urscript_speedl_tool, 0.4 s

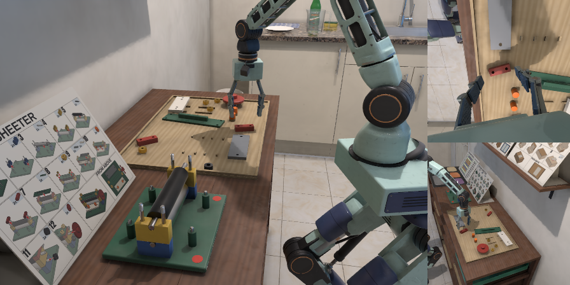R 110 467 1217, -1 100 0, -100 -1 -8, 86. Base. Camera 548, 0 44 90, 100 1 0

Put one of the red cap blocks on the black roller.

speedl(in_tool([-0.002, 0.003, 0.038, 0.02, 0.00, -0.02]), a=5)
rq_move(97)
set_base([0.000, 0.000, 0.000])
